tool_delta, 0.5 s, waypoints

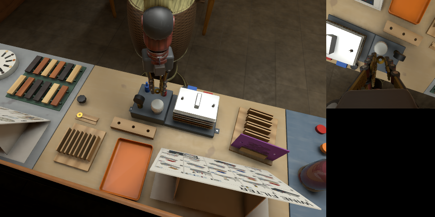R -12 600 432, -2 100 -1, -99 -2 -16, 21. Base. Camera 785, 1 87 50, 100 -2 0

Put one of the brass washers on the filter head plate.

R520405504501499534497 B500500500
